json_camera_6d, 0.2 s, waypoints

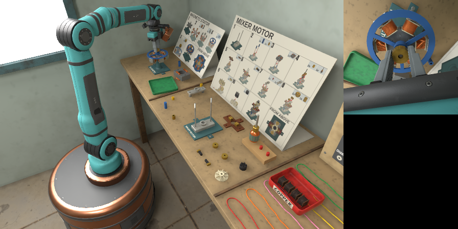R -91 -406 1574, 7 78 62, 43 -59 68, 27. Camera 802, -7 -78 -63
{"arm": {"position": [-0.091, -0.406, 1.574], "rotation": [-0.898, -0.225, 0.378, 0.434, -0.585, 0.685], "gripper": 0.027}}

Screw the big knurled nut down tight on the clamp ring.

{"arm": {"position": [-0.091, -0.405, 1.574], "rotation": [-0.502, -0.514, 0.695, 0.862, -0.358, 0.358], "gripper": 0.000}}
